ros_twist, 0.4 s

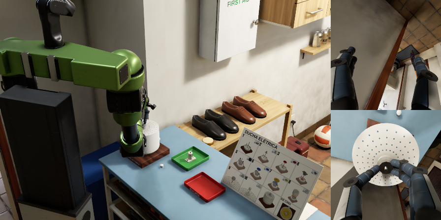R 620 -42 1063, -2 0 -100, -99 12 2, 22, tips 0 -21 145, 12 19 146, -12 17 146. L 532 686 1112, 33 34 -88, -94 6 -33, 126, tips 0 75 145, 12 -74 147, -12 -74 147. Base. Camera -995 -764 2129, 82 30 -49, 34 -94 -2

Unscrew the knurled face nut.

right_twist: {linear: {x: -0.002, y: -0.002, z: 0.000}, angular: {x: 0.00, y: 0.01, z: -1.37}}
right_gripper: {position: 0.030}
right_thumb: {thumb_x: 0.000, thumb_y: -0.031, thumb_z: 0.007}
right_index: {index_x: 0.000, index_y: 0.027, index_z: 0.006}
right_middle: {middle_x: 0.000, middle_y: 0.026, middle_z: 0.006}
left_twist: {linear: {x: 0.000, y: 0.000, z: 0.000}, angular: {x: 0.00, y: 0.00, z: 0.00}}
left_gripper: {position: 0.126}
left_thumb: {thumb_x: 0.000, thumb_y: 0.000, thumb_z: 0.000}
left_index: {index_x: 0.000, index_y: 0.000, index_z: 0.000}
left_middle: {middle_x: 0.000, middle_y: 0.000, middle_z: 0.000}
cmd_vel: {linear: {x: 0.000, y: 0.000}, angular: {z: 0.000}}
